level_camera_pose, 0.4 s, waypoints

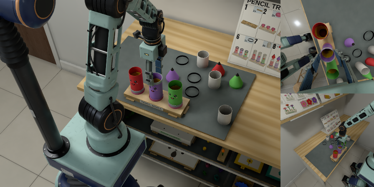R -25 1034 1016, -1 100 0, 49 0 87, 58. Base. Camera 1189, -6 74 67, 100 8 0
R494759504499600500549500587058 B500500500

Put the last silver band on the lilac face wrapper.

R494770504499600500549500587054
